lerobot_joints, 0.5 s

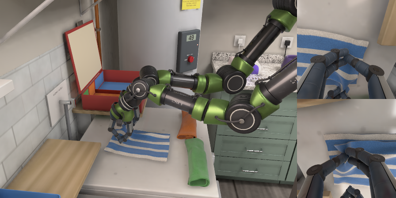R joints -16 28 72 -14 -57 -161, 708 -74 56, 9 0 -100, -100 1 -9, 0, tips 0 -6 142, 12 6 144, -12 9 144. L joints -18 30 69 -16 -56 -159, 713 47 56, 9 1 -100, 100 0 9, 0, tips 0 3 141, 12 -4 145, -12 -4 144. Torso joints 670. Base. Camera 501 888 628, 11 -90 -42, -99 -13 1
{"right_j1.pos": -15.5, "right_j2.pos": 28.1, "right_j3.pos": 72.2, "right_j4.pos": -13.6, "right_j5.pos": -56.6, "right_j6.pos": -161.2, "right_grip.pos": 0, "right_thumb_x.pos": 0.0, "right_thumb_y.pos": -6.4, "right_thumb_z.pos": 141.9, "right_index_x.pos": 11.5, "right_index_y.pos": 6.2, "right_index_z.pos": 143.7, "right_middle_x.pos": -11.5, "right_middle_y.pos": 8.9, "right_middle_z.pos": 144.5, "left_j1.pos": -18.0, "left_j2.pos": 30.3, "left_j3.pos": 68.7, "left_j4.pos": -15.6, "left_j5.pos": -55.9, "left_j6.pos": -158.5, "left_grip.pos": 0, "left_thumb_x.pos": 0.0, "left_thumb_y.pos": 2.8, "left_thumb_z.pos": 141.5, "left_index_x.pos": 11.5, "left_index_y.pos": -3.8, "left_index_z.pos": 144.6, "left_middle_x.pos": -11.5, "left_middle_y.pos": -4.3, "left_middle_z.pos": 144.3, "t1.pos": 670.5, "forward.pos": 0.0, "left.pos": 0.0, "turn_left.pos": 0.0}

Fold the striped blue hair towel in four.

{"right_j1.pos": -15.5, "right_j2.pos": 27.8, "right_j3.pos": 72.9, "right_j4.pos": -13.6, "right_j5.pos": -56.9, "right_j6.pos": -161.2, "right_grip.pos": 0, "right_thumb_x.pos": 0.0, "right_thumb_y.pos": 1.1, "right_thumb_z.pos": 138.5, "right_index_x.pos": 11.5, "right_index_y.pos": 1.9, "right_index_z.pos": 141.7, "right_middle_x.pos": -11.5, "right_middle_y.pos": 1.2, "right_middle_z.pos": 141.5, "left_j1.pos": -18.1, "left_j2.pos": 30.0, "left_j3.pos": 69.4, "left_j4.pos": -15.8, "left_j5.pos": -56.0, "left_j6.pos": -158.5, "left_grip.pos": 0, "left_thumb_x.pos": 0.0, "left_thumb_y.pos": 1.4, "left_thumb_z.pos": 142.8, "left_index_x.pos": 11.5, "left_index_y.pos": 0.2, "left_index_z.pos": 144.7, "left_middle_x.pos": -11.5, "left_middle_y.pos": -0.8, "left_middle_z.pos": 144.9, "t1.pos": 670.4, "forward.pos": 0.2, "left.pos": -0.2, "turn_left.pos": 0.0}
